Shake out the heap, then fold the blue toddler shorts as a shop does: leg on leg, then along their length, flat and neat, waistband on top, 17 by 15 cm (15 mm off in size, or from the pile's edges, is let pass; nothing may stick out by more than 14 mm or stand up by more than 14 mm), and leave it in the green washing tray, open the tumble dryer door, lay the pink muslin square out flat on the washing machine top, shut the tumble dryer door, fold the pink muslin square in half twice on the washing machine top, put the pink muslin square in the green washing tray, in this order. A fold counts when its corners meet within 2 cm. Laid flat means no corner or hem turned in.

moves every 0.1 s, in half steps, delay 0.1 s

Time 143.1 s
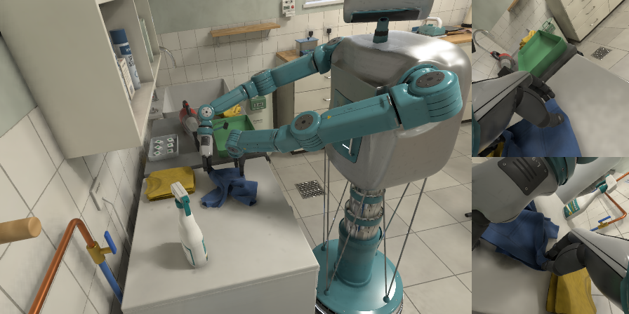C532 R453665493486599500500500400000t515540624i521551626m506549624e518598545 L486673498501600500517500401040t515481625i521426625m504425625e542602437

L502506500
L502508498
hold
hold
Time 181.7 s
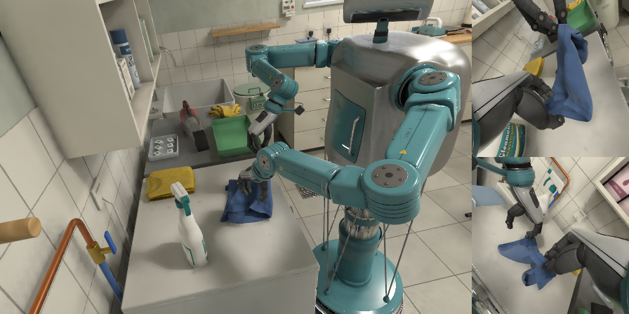C532 R507628459500600500409500459000t513541625i522550626m506553625e512572540 L498649427504600505570501429045t516483624i521423625m504422625e561593353

L496516501518480487500
L496516501520478485500
L496516501522478485500
L496516501522480487500
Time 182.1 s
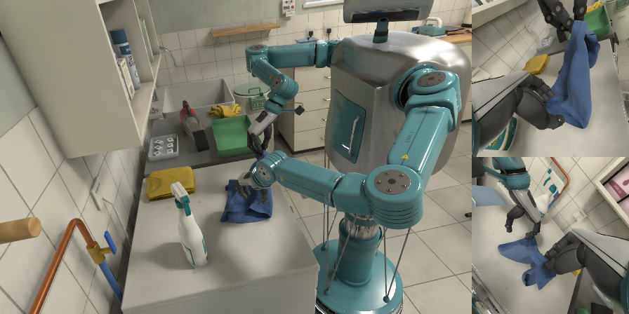C532 R507628459500600500409500459000t513541625i522550626m506553625e512572540 L498652428511597520580503441045t516483624i521423625m504422625e563596353

L498516500520480487500
L498516500520478487500
L498516502520478487500
L498516502520480487500
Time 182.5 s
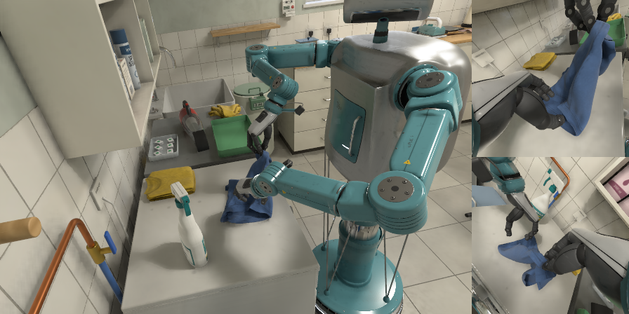C532 R507628459500600500409500459000t513541625i522550626m506553625e512572540 L497655428516592537589503454045t516483624i521423625m504422625e565600353

L499518504518480487500
L499526508513486490500
L502534518507494495500
L507536519e496514513
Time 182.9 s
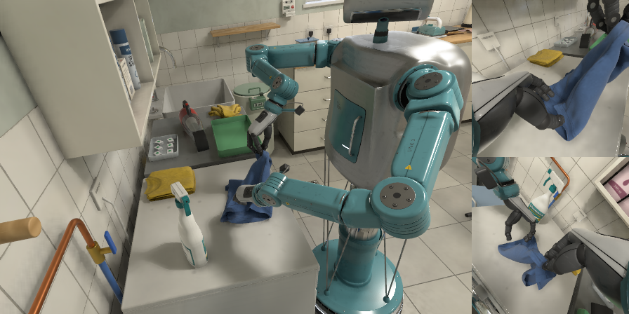C532 R507628459500600500409500459000t513541625i522550626m506553625e512572540 L497660430518585549594500465045t516483624i521423625m504422625e566604355

L509532519e495510511
L508526515
L506518511
L503508508
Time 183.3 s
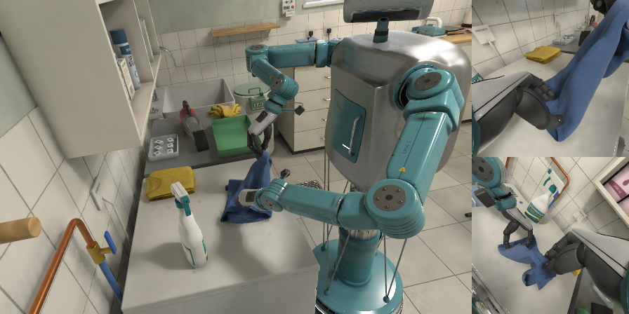C532 R507628459500600500409500459000t513541625i522550626m506553625e512572540 L499666434518585550594500465045t516483624i521423625m504422625e565606357

hold
hold
hold
L502504502500498500500t500495500i500504500m500504500
L503508504
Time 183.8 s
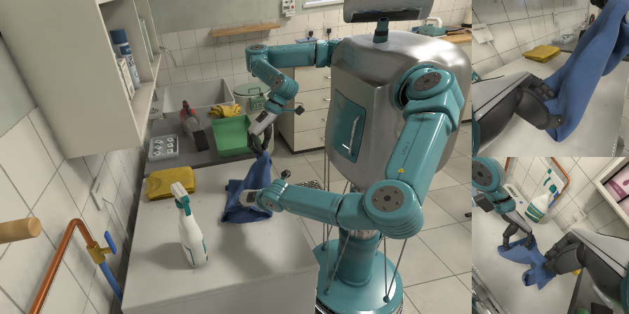C532 R507628459500600500409500459000t513541625i522550626m506553625e512572540 L499667435518585549594500465045t516483624i521423625m504422625e565606357

L503508504i500504500m500504500
L501508504t499497500i500504500m500504500
Lt499497500i500504500m500504500
Li500504500m500504500
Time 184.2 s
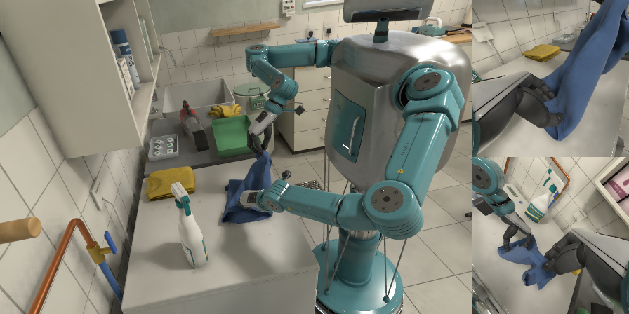C532 R507628459500600500409500459000t513541625i522550626m506553625e512572540 L499668436518585550594500466035t515478624i521429625m504428625e565607357

Lt500497500i500504500m500504500
Lt500497500i500504500m500504500
Lt500497500i500504500m500504500
Lt500497500i500504500m500504500
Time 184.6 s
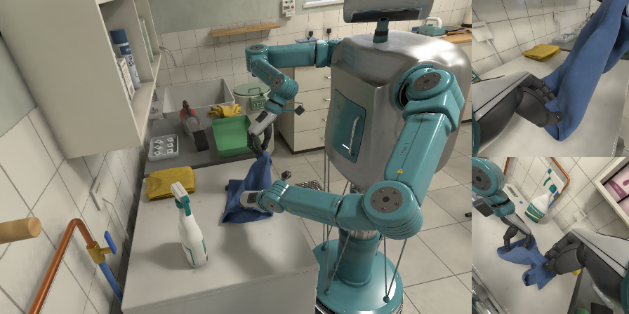C532 R507628459500600500409500459000t513541625i522550626m506553625e512572540 L499668436518585550594500466027t515475624i521434625m504433625e565607357

Lt500497500i500504500m500504500
Lt500496500i500504500m500504500
Li500504500m500504500
Lt500496500i500504500m500504500
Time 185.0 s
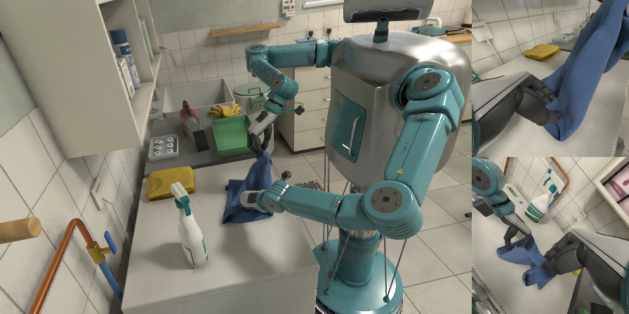C532 R507628459500600500409500459000t513541625i522550626m506553625e512572540 L499668436518585550594500466019t515472624i521438625m504437625e565607357

Lt500496500i500505500m500504500
Lt500496500i500505500m500504500
Lt500496500i500505500m500504500
Lt500496500i500505500m500504500
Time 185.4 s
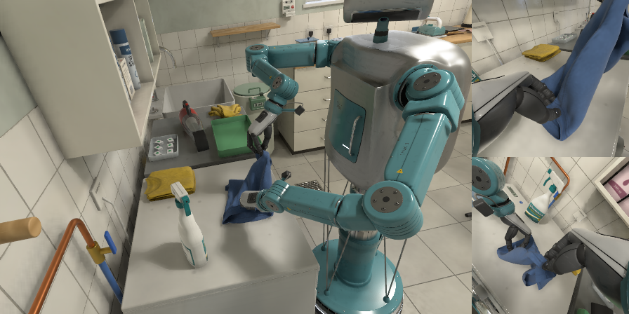C532 R507628459500600500409500459000t513541625i522550626m506553625e512572540 L499668436518585550594500466010t515467624i521444625m504442625e565607357

Lt500496500i500505500m500505500
Lt500496500i500505499m500505500
Lt500496500i500506499m500505500
Lt500495500m500505500
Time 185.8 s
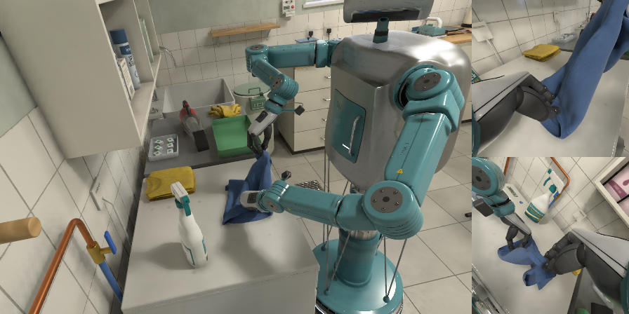C532 R507628459500600500409500459000t513541625i522550626m506553625e512572540 L499668436518585550594500466001t515464625i521448626m504447625e565607357

Lt500494500i500505499m500505500
Lt500492498i500505498m500503499
Lt502479492i499514494m500508496
Lt503467485i497522489m501512493
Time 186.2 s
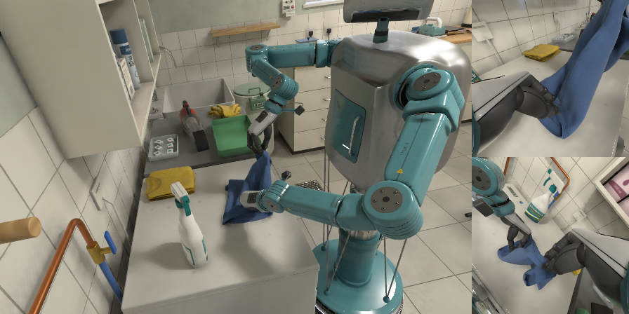C532 R507628459500600500409500459000t513541625i522550626m506553625e512572540 L499668436518585550594500466000t515464626i522449626m504449627e565607357

Lt504464483i496524488m501513493
Li494522488
Li495523488
hold
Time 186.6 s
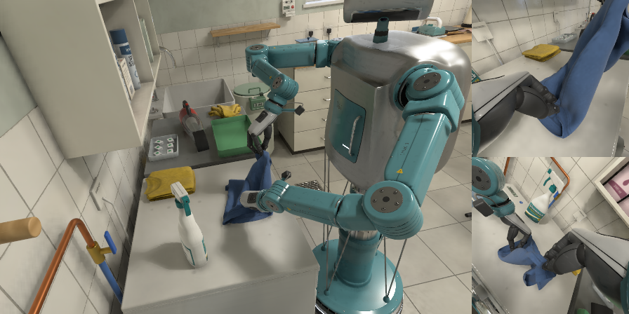C532 R507628459500600500409500459000t513541625i522550626m506553625e512572540 L499668436518585550594500466000t515461625i522450625m507451626e565607357

R500500502 L500496498
R497500508500498500500 L501488494498500500500
R494498517 L501474490496500501500
R491496523500496500500 L498458484494498503500
R488494528500496500500 L497446480492498503500
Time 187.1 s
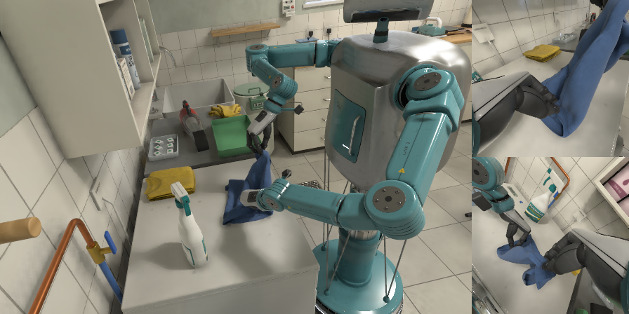C532 R506628461500600500409500458000t513541625i522550626m506553625e513572544 L500665434518586548594500466000t515461625i522450625m507451626e566604355

R486492532500494500500 L499436476490498503500
R486488532500494500500 L499428476488500504500
R486484528500494500500 L501424478488500502500
R487482524e510482529 L499424478490498501500
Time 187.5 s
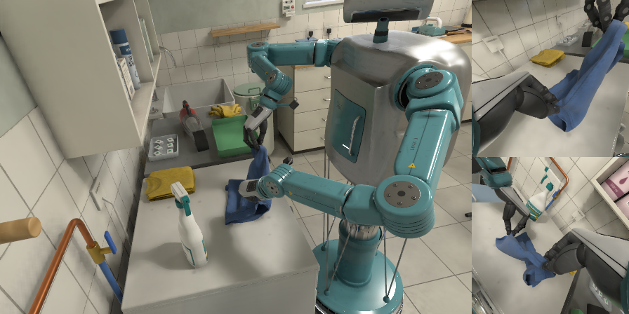C532 R503626467500600500411500454000t513541625i522550626m506553625e515570553 L499651429515590542594500467000t515461625i522451625m507451626e567597351

R487482520500496500500 L500424482490498503500
R488482516502494500500 L500422486490500503500e498456486
R489480510500494500500 L501422490490500503500e496456488
R490478503500496500500 L501422492491498505500
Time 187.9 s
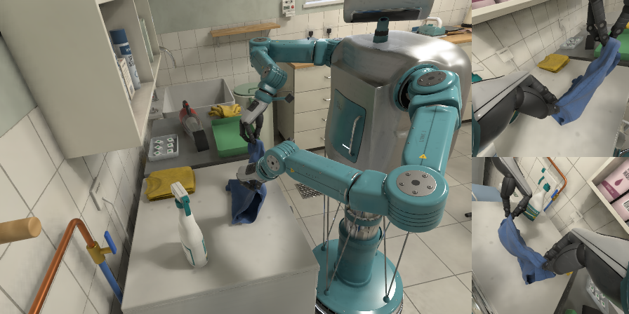C532 R501622471500600500413500451000t513541625i522550626m506553625e517567557 L499635425512593535595500468000t515461625i522451625m507451626e567588348

R492474501498494502500 L503422494493498509500
R494470499497494505500 L503422494495500511500
R494466499497494506500 L503422494497500510500
R494464499497494506500 L503422495497500510500
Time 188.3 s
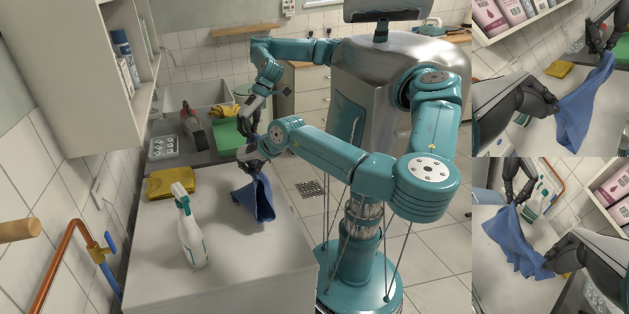C532 R499616471498600498415497448000t513541625i522550626m506553625e518565559 L499619423505595531595505469000t515461625i522451625m507451626e568582346

R494460499497492506500 L501422496497500510500
R494454499497492505500 L502422498497500508500
R494452499497494505500 L502422498497498508500e498464498
R492452499497494505500 L502422498497498510500e500462498
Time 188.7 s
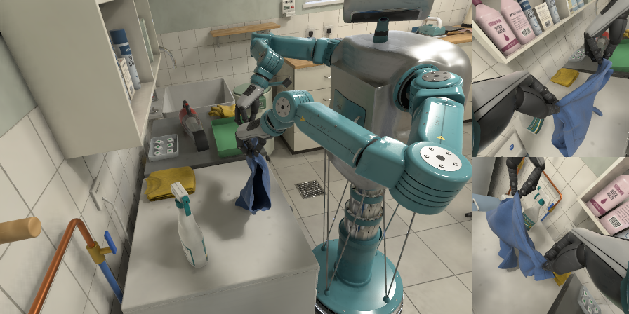C532 R497608471494600496418493443000t513541625i522550626m506553625e519561561 L499602422498596529595511469000t515461625i522451625m507451626e568575345

R494450499497494505500 L501422496497500510500
R494450499497494505500e509474507 L502424498497500508500e498482498
R494454499497496505500 L502430500499500508500e495472505
R494462499497496505500 L502444500499500506500
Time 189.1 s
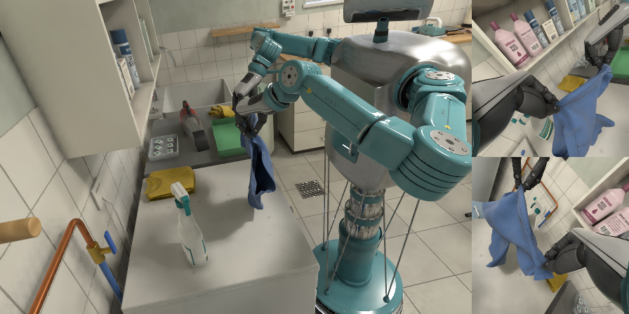C532 R496597470491599493421488440000t513541625i522550626m506553625e521556562 L500586422491596528594517470000t515461625i522451625m507451626e567569346

R498474498 L500458500499500504500
R498482500 L500472502498500502500
R498492500
hold
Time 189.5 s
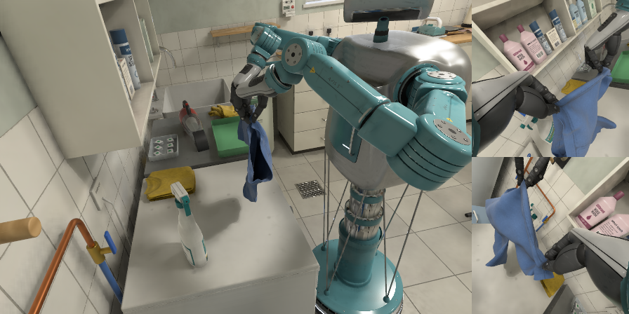C532 R495592470489599492422486439000t513541625i522550626m506553625e522555563 L500578422489596526593519470000t515461625i522451625m507451626e566566346

R500500500
hold
hold
hold
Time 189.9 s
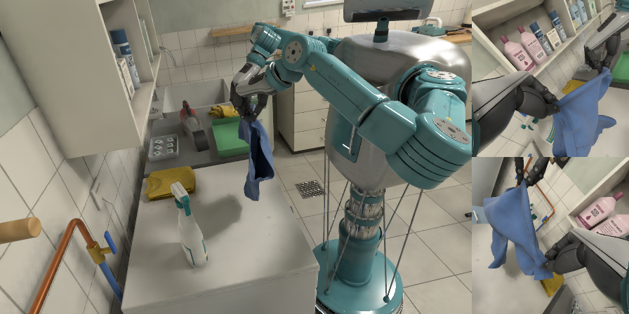C532 R495592470489599492422486439000t513541625i522550626m506553625e522555563 L500578422489596526593519470000t515461625i522451625m507451626e566566346

hold
hold
R499502506
R499502510
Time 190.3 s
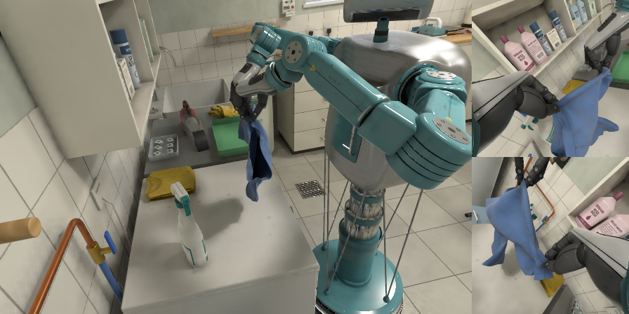C532 R495592470489599492422486439000t513541625i522550626m506553625e522555563 L500578422489596526593519470000t515461625i522451625m507451626e566566346

R500504512
R500504512
R498504512
R498504512 L500498498
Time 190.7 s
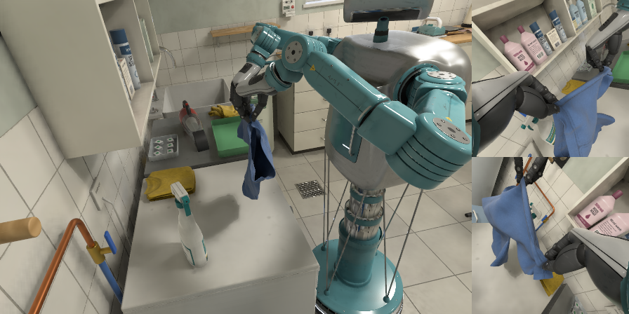C532 R495593473489599492422486439000t513541625i522550626m506553625e523556565 L500579422489596526593519470000t515461625i522451625m507451626e566566346

R500500498 L500500500
hold
Lt504466483
hold
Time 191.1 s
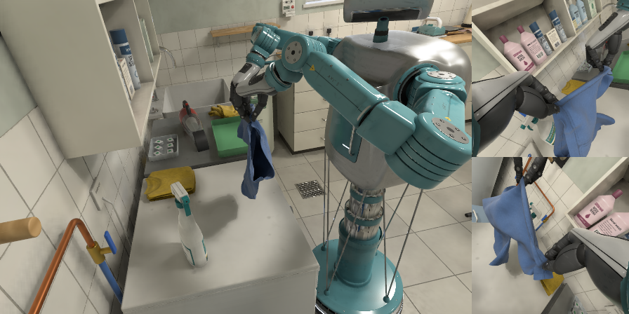C532 R495593472489599492422486440000t513541625i522550626m506553625e522556565 L500579422489596526593519470000t515461625i522451625m507451626e566566347

hold
hold
hold
R467538494 L467538492
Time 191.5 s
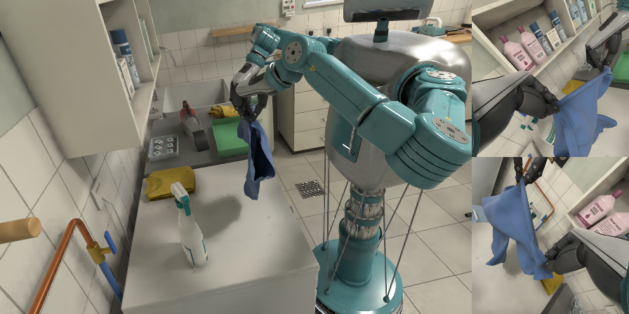C532 R495593473489599492422486440000t513541625i522550626m506553625e522556565 L500579422489596526593519470000t515461625i522451625m507451626e566566346

R438572490 L438570488
R449562493 L448560491
R488518500 L488514498
R558452510 L558450508
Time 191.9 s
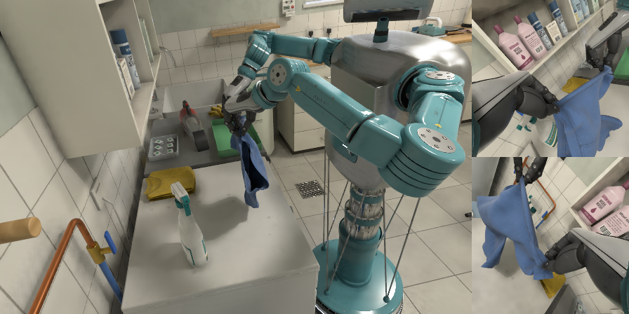C532 R486603471490599492421487439000t513541625i522550626m506553625e520562563 L491589421489596526593519470000t515461625i522450625m507451626e564571348

R605412518e523444521 L605410516
R583432515 L584430513
R523484505 L525482503
R442552490 L444550491
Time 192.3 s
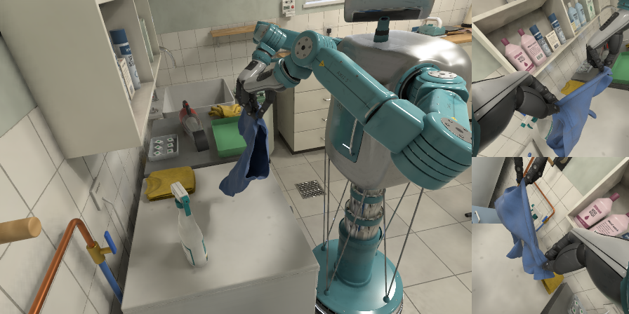C532 R501590474488599491422485440000t513541625i522550626m506553625e524554566 L506576423488596526593520470000t515461625i522450625m507451626e568565345

R395596482 L395594482
R418580487 L417578485e478536513
R476526499 L477524495e496506503
R556450511e514466514 L556448509e520470487
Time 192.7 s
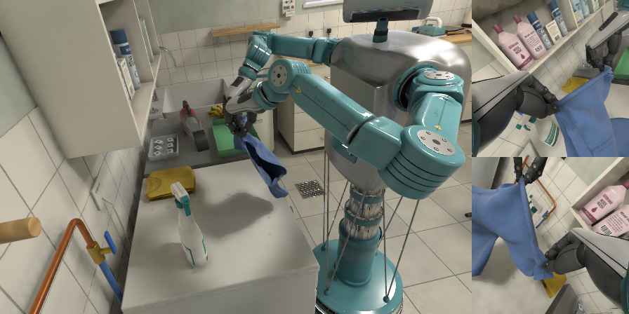C532 R486604471490599492421487439000t513541625i522550626m506553625e520563563 L491590421489596526593519470000t515461625i522450625m507451626e564572347

R605404518e523440521 L603402516
R583426515e518454516 L584424513
R529474506e507484505 L531472504
R479514497e498504500 L481512496
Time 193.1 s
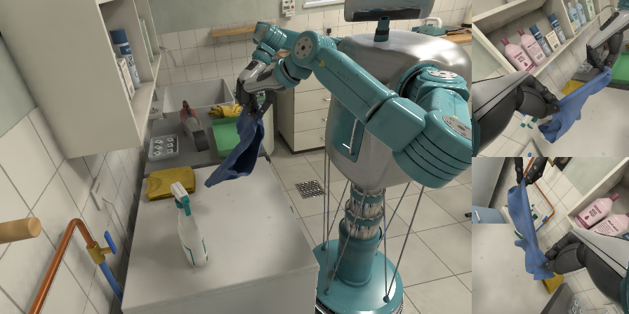C532 R502590474488599491422485440000t513541625i522550626m506553625e524554566 L506576423488596526593520470000t515461625i522450625m507451626e569565345

R461528493e494514497 L463526493
R473522496 L475520495
hold
hold
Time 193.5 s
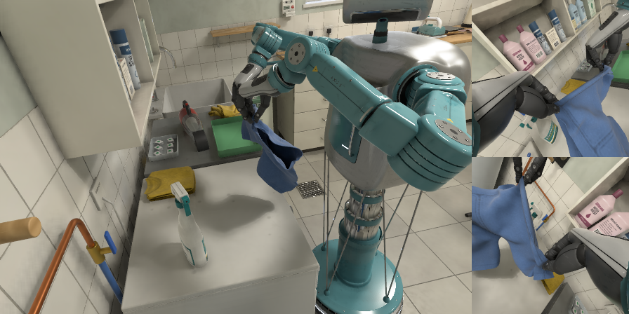C532 R496594473489599492422486440000t513541625i522550626m506553625e523556565 L501580422489596526593519470000t515461625i522450625m507451626e567567346

L498500498
hold
hold
hold
